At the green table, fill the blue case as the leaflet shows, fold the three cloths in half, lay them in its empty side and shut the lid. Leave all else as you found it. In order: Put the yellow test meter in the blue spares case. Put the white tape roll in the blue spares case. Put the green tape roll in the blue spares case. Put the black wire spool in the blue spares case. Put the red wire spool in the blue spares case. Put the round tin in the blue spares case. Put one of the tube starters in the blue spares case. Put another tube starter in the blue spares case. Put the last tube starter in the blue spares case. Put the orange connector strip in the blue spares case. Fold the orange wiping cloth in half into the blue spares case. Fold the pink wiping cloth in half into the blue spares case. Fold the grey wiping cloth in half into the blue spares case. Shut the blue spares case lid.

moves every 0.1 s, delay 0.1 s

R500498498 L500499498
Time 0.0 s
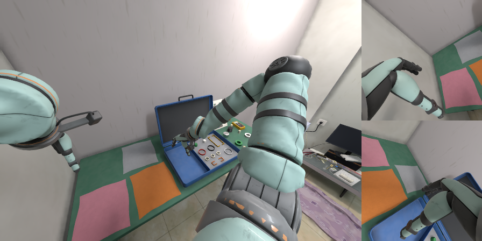C533 R502615359500600500422500562081t513490603i518589604m503590605e568517328 L431563301500600500578500438081t513510603i518411604m503411605e424493220 E448532

B500496496
B500487485
L502498500 B499474471
B499462458
B498453448
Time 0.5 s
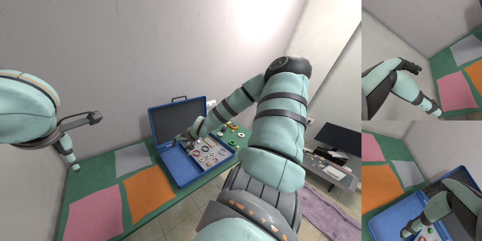C532 R503614360501600501422500563081t513490603i518589604m503590605e570517331 L432563302501600501578500438081t513510603i518411604m503411605e427493223 E448532

R507502506 B497447441
B497444438
B497445439
B497450444
B498457452
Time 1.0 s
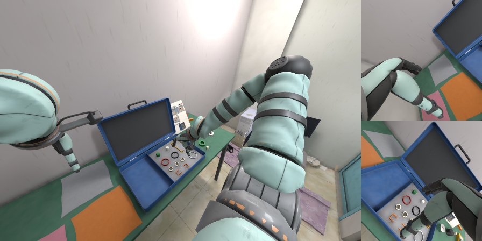C533 R501616358500600499422500563081t513490603i518589604m503590605e567517326 L431562300500600499578500438081t513510603i518411604m503411605e423493217 E448532

B499466462
B499478475
B499490489
B500495498
B501492501
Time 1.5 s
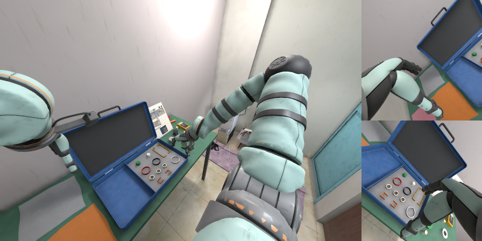C533 R501615358500600500422500562081t513490603i518589604m503590605e566517327 L430562300500600500578500438081t513510603i518411604m503411605e422493218 E448532

B501486501
B502479500
B502471500
B503465501
B503459501
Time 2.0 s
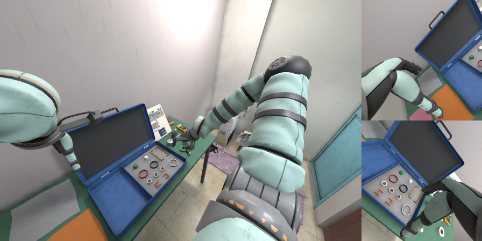C533 R502615359500600500422500563081t513490603i518589604m503590605e568517329 L431563301500600500578500438081t513510603i518411604m503411605e424493221 E448532

B503455500
B504451500
B504447500
B504443501
B504440501
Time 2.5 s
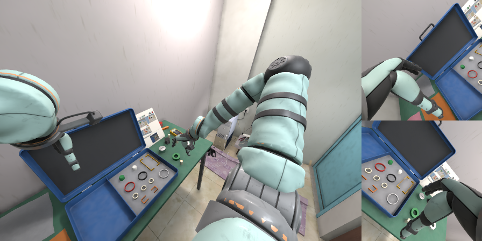C533 R502615359500600500422500563081t513490603i518589604m503590605e568517329 L431563301500600500578500438081t513510603i518411604m503411605e424493221 E448532

B505437500
B505436500
B505436501
B505436501
B504437500
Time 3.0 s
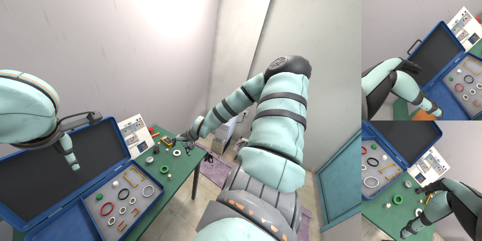C533 R502615359500600500422500563081t513490603i518589604m503590605e567517328 L431562301500600500578500438081t513510603i518411604m503411605e423493219 E448532

B504438500
B505440501
B504443501
B504447500
B504451500
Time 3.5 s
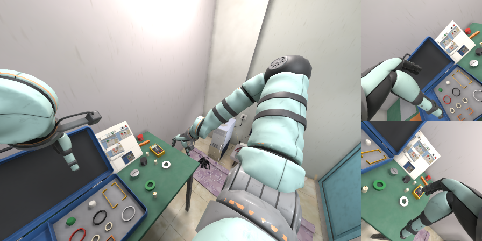C533 R501615358500600500422500563081t513490603i518589604m503590605e567517327 L431562300500600500578500438081t513510603i518411604m503411605e423493219 E448532

B503455501
B503460501
B503466500
B502472500
B501478500
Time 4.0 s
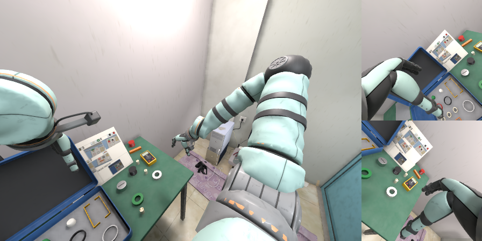C533 R501615358500600500422500562081t513490603i518589604m503590605e567517327 L430562300500600500578500438081t513510603i518411604m503411605e423493218 E448532

B501485500
B501492500
hold
hold
hold
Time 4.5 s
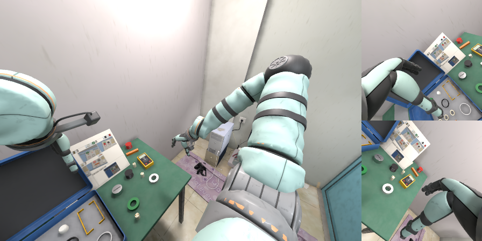C533 R501615358500600500422500562081t513490603i518589604m503590605e567517328 L430562300500600500578500438081t513510603i518411604m503411605e423493219 E448532

hold
hold
hold
L501499499
L500502496500501498500
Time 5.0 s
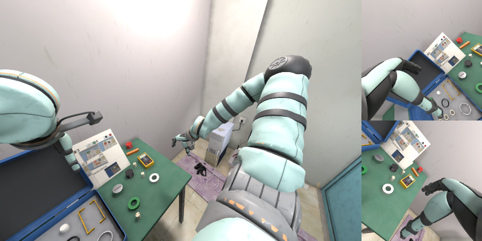C533 R502615359500600500422500563081t513490603i518589604m503590605e567517328 L431563301500600500578500438081t513510603i518411604m503411605e423493219 E448532

L501506494499503496500e488508501
L503510494498505495500e481514502
L505514494497506493500e476519502
L506516493498507491500e471524500
L506516491499508490500e466530497
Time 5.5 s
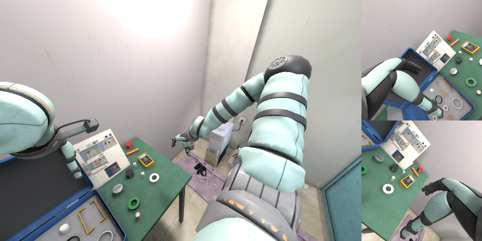C533 R502615359500600500422500563081t513490603i518589604m503590605e568517328 L434570298511599495571489430081t513510603i518411604m503411605e412502220 E448532

L504515489499509489500e463536494
L501514487500509488500e462542491
L497513486503508488500e462547486
L493512485505507488500e463552480
L487511483506505489500e466558474
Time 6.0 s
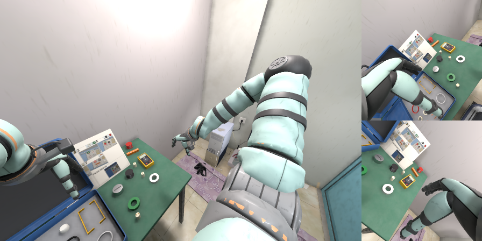C533 R502615359500600500422500562081t513490603i518589604m503590605e568517328 L434578292531595495555478420081t513510603i518411604m503411605e391526212 E448532

L480511480507503490500e472559468
L474512477507501492500e477559462
L468512473508498495500e485558457
L464515468508496497500e492555450
L462518463506494500500e499551448
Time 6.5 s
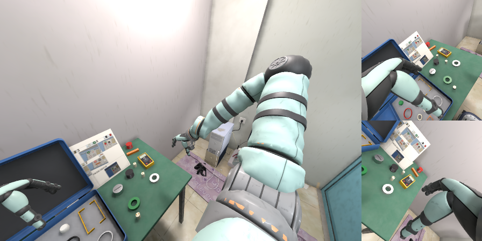C533 R502615359500600500422500562081t513490603i518589604m503590605e568517328 L418585280543590509553483417081t513510603i518411604m503411605e381558189 E448532

L460520459504492503500e506544447
L461521455502491505500e512537446
L464521452500491508500e517530447
L468521450498491510500e520522450
L473518450496492510500e521514453
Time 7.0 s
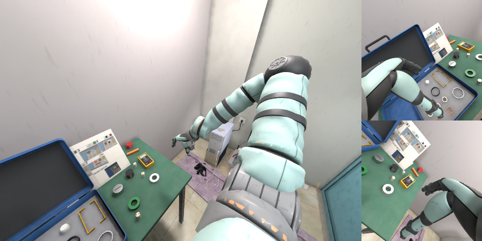C533 R502615359500600500422500562081t513490603i518589604m503590605e568517329 L397596255529594519567494426081t513510603i518411604m503411605e388577159 E448532

L477516451493493510500e521507458
L482513454492493510500e520501464
L486510458492494510500e519497469
L490507463492496510500e517496474
L493505469492498508500e514495480
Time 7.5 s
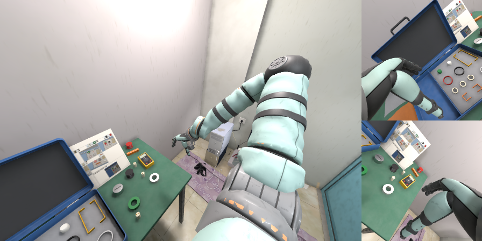C533 R502615359500600500422500562081t513490603i518589604m503590605e568517329 L386603231509599509576499435081t513510603i518411604m503411605e399577139 E448532

L495503475493498506500e511494484
L497501481495498505500e509494488
L498501487496499504500e506496492
L499500493e503499495
L500499497
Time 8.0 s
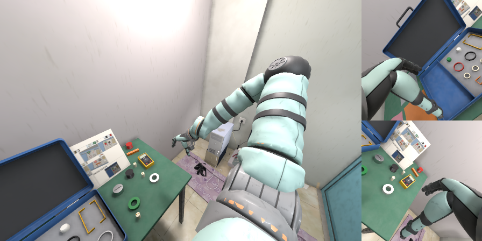C533 R502615359500600500422500563081t513490603i518589604m503590605e568518329 L383605221500600500577500436081t513510603i518411604m503411605e404576133 E448532

hold
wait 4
L501498499
hold
hold
hold
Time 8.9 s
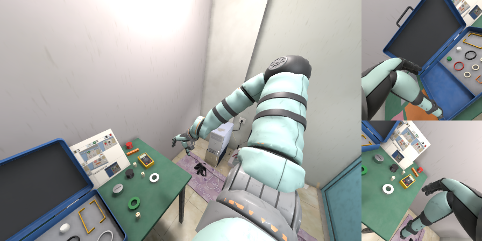C533 R502615359500600500422500563081t513490603i518589604m503590605e568517329 L383605221500600500577500436081t513510603i518411604m503411605e404575133 E448532

E510504
E535515
E567528
E597541
E613547
E611547
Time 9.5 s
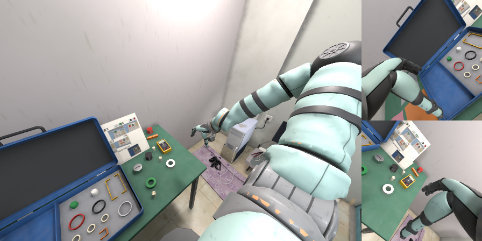C540 R541612353500600500444500583081t513490603i518589604m503590605e595514305 L387602257500600500555500416081t513510603i518411604m503411605e380572166 E466539

E592539
E558525
L500498499
hold
hold
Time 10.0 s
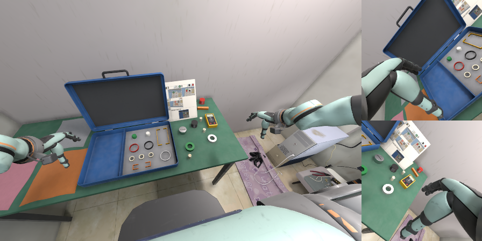C550 R586608330500600500480500598081t513490603i518589604m503590605e618511265 L407598299500600500519500402081t513510603i518411604m503411605e366568218 E488549

hold
hold
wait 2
B508497508
B522493521
B535489533
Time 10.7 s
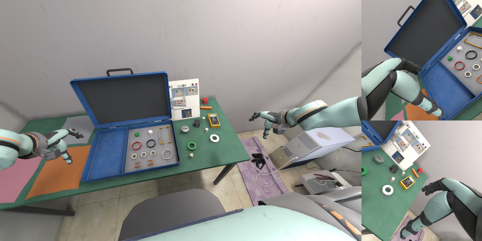C549 R587607330500600501480499598081t513490603i518589604m503590605e618511268 L407597301500600501518501402081t513510603i518411604m503411605e366569223 E488549

B541487538
L502501511 B539487536
B528490526
B513496512
hold
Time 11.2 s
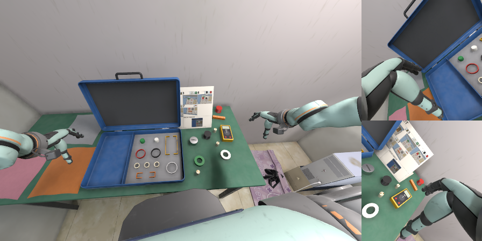C551 R586610327500600498481502598081t513490603i518589604m503590605e616510257 L407598297500600499518499402081t513510603i518411604m503411605e365568212 E488549

hold
hold
hold
hold
hold
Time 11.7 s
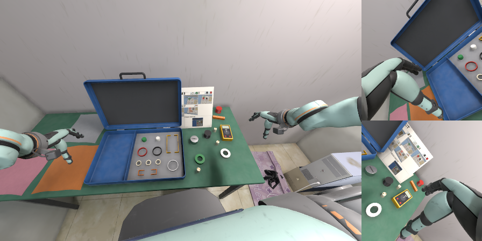C550 R587608330500600500480500598081t513490603i518589604m503590605e618511265 L407598300500600500518500402081t513510603i518411604m503411605e366569221 E488549

hold
hold
hold
L499499496
R500502499e501505500 L499503500e498494500
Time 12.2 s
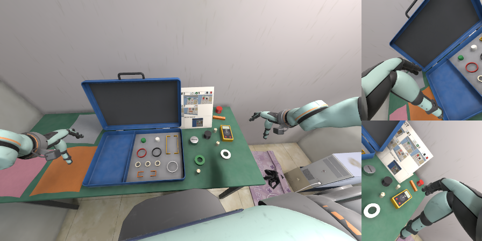C550 R587608329500600500480500598081t513490603i518589604m503590605e618511264 L407598300500600500518500402081t513510603i518411604m503411605e366568220 E488549

R500509502e502512499 L500508502e496488499
R501515502e502517499 L501513502e496490499
R501519501e502521500 L501518501e497495500
R500522500e504525501 L500522499e498500500
R499522499e503525501 L499522498e499504500
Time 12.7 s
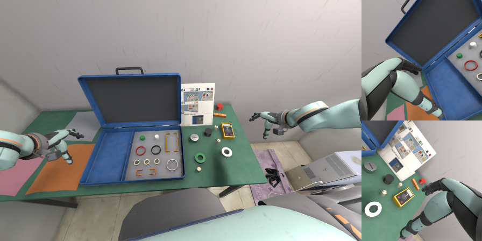C551 R587610328500600500481500598081t513490603i518589604m503590605e620513262 L408600298500600500518500402081t513510603i518411604m503411605e365557217 E488549

R499518498e499520501 L499519499e499505501
R500517499e498517501 L500517499e499507502
R500518500499500500500e499518501 L500518500e499515502
R500519500e499519501 L500520501499500500500e499522502
R500519499e498518501 L500522501498500500500e499524504
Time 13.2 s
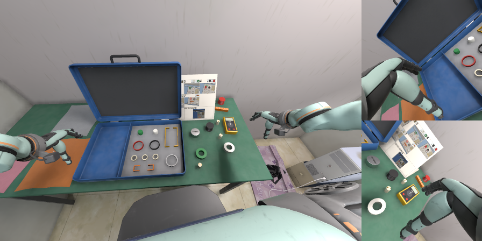C552 R588610324500600499481501598081t513490603i518589604m503590605e621513259 L408599295500600499518499402081t513510603i518411604m503411605e365552214 E488549

R500517499e497516501 L500522501e499521504
R500517499e497516501 L500523501498500499500e499521504
R500518499e497517501 L499524501498500499500e499522505
R500519499e497518501 L499526501498500499500e499522505
R500520499e498520501 L500529502498500500500e499524507
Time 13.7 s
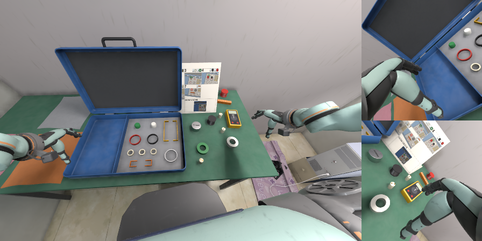C555 R589608319500600499481501598081t513490603i518589604m503590605e620509255 L409601291502600495518495402081t513510603i518411604m503411605e365552212 E488549

R500519499e498519501 L500528502498500500500e499523507
R500518499e498518500 L500527501497500499500e499522506
R501516498e497517499 L500526501e499521506
R500513498e495514498 L500521501498500500500e499518506
R500508499501500500500e494509497 L499513500e499511504
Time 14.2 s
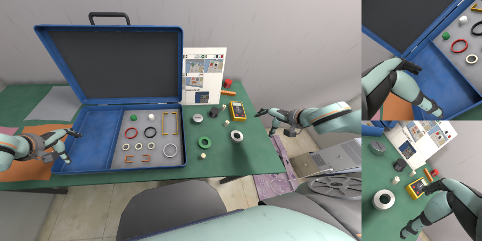C557 R590605313500600499481501598081t513490603i518589604m503590605e620506248 L410603286502600491518490402081t513510603i518411604m503411605e366551210 E488549

R500502499e496504497 L499505499
hold
hold
hold
hold
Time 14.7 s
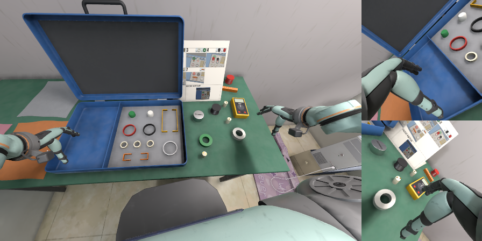C558 R590603311500600500481500598081t513490603i518589604m503590605e619504246 L410602285502600490518490402081t513510603i518411604m503411605e366549209 E488549

R500500502500498500500t500502501i500498501m500498500 L500500500
R500499505500495500500t500504501
R499498509500490500500t500501500
R499497514500487500500
R499496516500485500500
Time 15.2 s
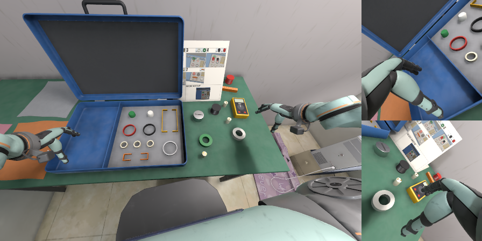C558 R590602316500600500468500595081t513492604i518587605m503588605e617503250 L410602285502600490518490402081t513510603i518411604m503411605e366549209 E488549

R499496517500484500500
R499497517501484500500
R498497517501484500500
R499496517500484500500
R499496517500484501500
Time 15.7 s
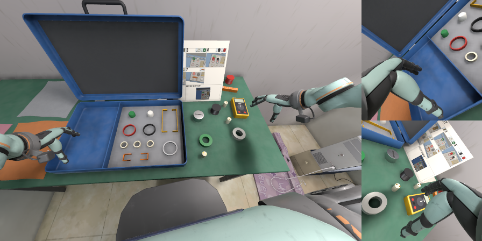C558 R589601325501600499440501580081t513491603i518587605m503588605e611501262 L410602285502600490518490402081t513510603i518411604m503411605e366549208 E488549

R498496517501484501500
R499496516501484500500
R499497516500485500500
R498497517500485500500
R499496517501484500500
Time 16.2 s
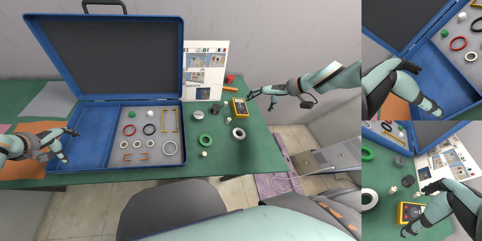C558 R588599335500600499418500558081t513491603i518587605m503588605e609505272 L410602285502600490518490402081t513510603i518411604m503411605e366549208 E488549

R499496517501484500500
R498496517500484500500
R499496516500484500500e495515518
R499496516500485500500e494516518
R499496516501485500500
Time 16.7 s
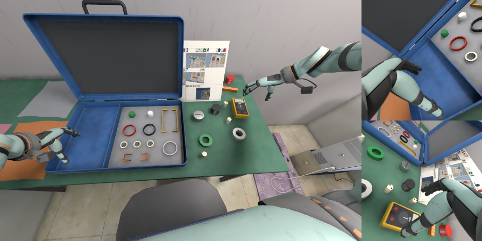C558 R588598345500600499404501530081t513491603i518587605m503588605e606513282 L410602285502600490518490402081t513510603i518411604m503411605e366549208 E488549

R498496516501485500500
R498496515500486500500
R498497511500490500500
R499498506501494500500
R500498501501497500500
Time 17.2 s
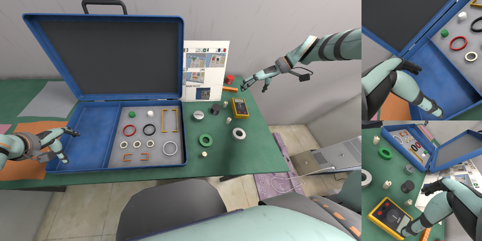C558 R587597353500600500400500507081t513491603i518587605m503588605e599519291 L411602284502599490518490402081t513510603i518411604m503411605e366549208 E488549

R500498499500499500500
hold
R500499499
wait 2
R501498498
R501497498
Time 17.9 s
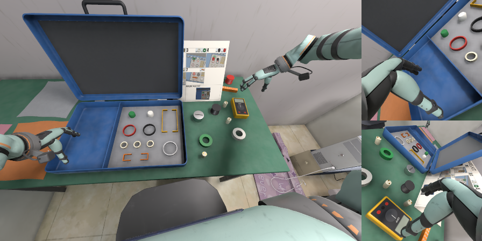C558 R587597353500600500400500507081t513491603i518587605m503588605e599519291 L411602285502599490518490402081t513510603i518411604m503411605e366549208 E488549

hold
hold
hold
hold
R502497500502501500500
R507494503506501500500
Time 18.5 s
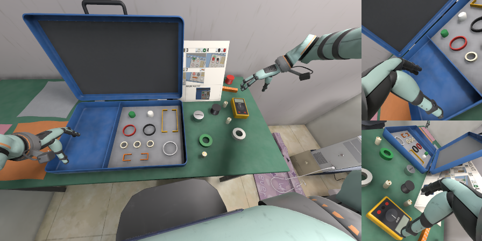C558 R588596353500600501400500507081t513491603i518587605m503588605e599519291 L411602285502599490518490402081t513510603i518411604m503411605e366549208 E488549

R512490505510502499500
R516487508513504499500
R520484510516505499500
R523482512520507498500e519493479
R525480513523509498500e522494474
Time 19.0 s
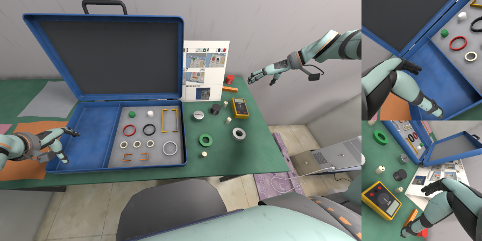C558 R597589360504596528401500515081t513491603i518587605m503588605e608515282 L411602285502599490518490402081t513510603i518411604m503411605e366549208 E488549

R526479513524510498500e525500473
R526479512525512498500e527505470
R524481511526514499500e529513468
R521483510526516501500e530524469
R514486510525517502500
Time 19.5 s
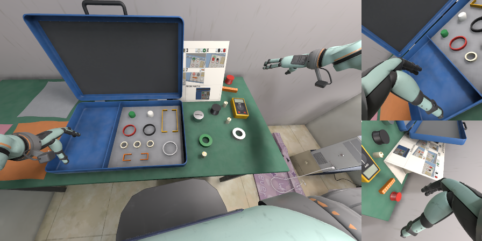C558 R611578368518572567408489537081t513491603i518587605m503588605e623521265 L410602285502600490518490402081t513510603i518411604m503411605e366549208 E488549

R505489509523518503500
R495491507520518504500
R482493507517518505500
R476495506512518506500
R487503504502521504500e498543512
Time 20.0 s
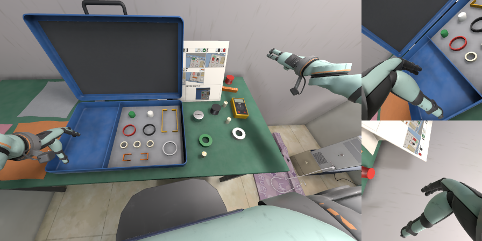C558 R607574374539550577427465559081t513491603i518587605m503588605e632548258 L410602285502600490518490402081t513510603i518411604m503411605e366549209 E488549

R513520497488525501500e496523512
R535535485475526499500e497504509
R542540473467523498500e498493507
R537539463464518498500e499491504
R529533457462514499500e499490504
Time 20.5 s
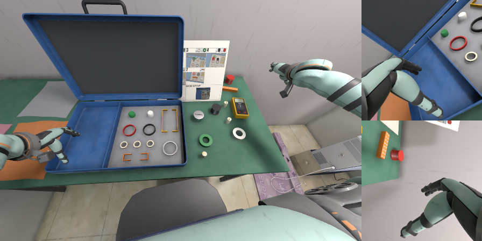C558 R622593362563573526460503592081t513491603i518587605m503588605e631551262 L410602285502600490518490402081t513510603i518411604m503411605e366549208 E488549

R521526454462509500500e498490506
R511520455463503503500e498495506
R500514463466496508500e497505508
R485512479472486516500e495519512
R469511497480476524500e490533519
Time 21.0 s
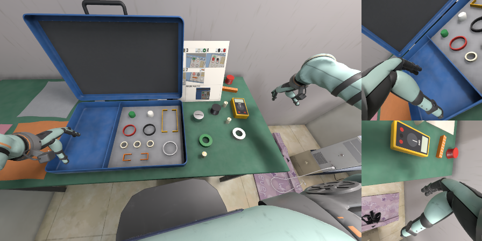C558 R623606342555581478451552570081t513491603i518587605m503588605e629553266 L410602285502600490518490402081t513510603i518411604m503411605e366549209 E488549

R457510511489471529500e485540524
R452506516496469529500e481537525
R453503515501471527500e480531523
R457499513504475524500e480524521
R464497510505479519500e482519518
